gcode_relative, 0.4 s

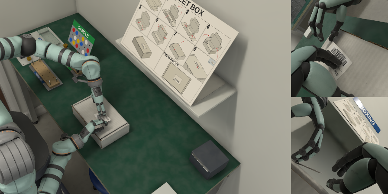R 416 -89 96, 88 -4 -47, 47 -2 88, 15, tips 13 25 104, 18 53 106, 4 53 105. L 458 17 83, 2 7 -100, 20 98 7, 68, tips 13 1 105, 18 -78 105, 3 -82 106. Base. Camera 11 -763 1216, 45 47 -76, 77 -63 6

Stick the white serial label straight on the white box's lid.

T1 G91 G1 X-9.1 Y14.7 Z-0.3 A0.0 B0.0 C0.0 S14.5
T2 G91 G1 X0.1 Y-0.4 Z-0.1 A0.0 B0.0 C0.0 S67.1
T2 M100 (middle) 0.0 1.1 -0.1
